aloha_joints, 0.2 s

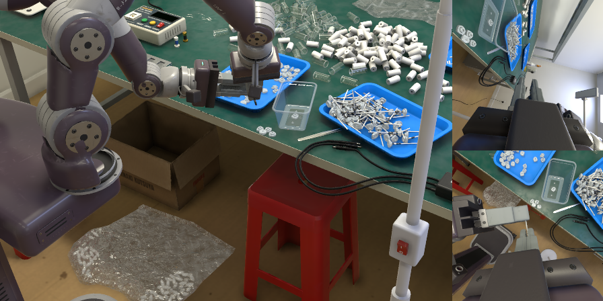R joints 23 15 22 103 39 37 -100, 464 -266 188, 29 29 -91, 72 -70 0, 3. L joints -44 33 42 83 -1 -56 91, 494 -228 175, 70 -69 -21, 16 -13 98, 14. Torso joints 646. Camera -429 -961 900, 60 53 -61, 62 -78 -7
[-0.760, 0.572, 0.739, 1.448, -0.018, -0.983, 1.596, 0.15, 0.396, 0.263, 0.390, 1.789, 0.686, 0.648, -1.744, 0.04, 0.646]

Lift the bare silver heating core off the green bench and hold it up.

[-0.766, 0.573, 0.738, 1.447, -0.003, -0.981, 1.590, 0.00, 0.396, 0.263, 0.390, 1.789, 0.686, 0.648, -1.744, 0.04, 0.646]
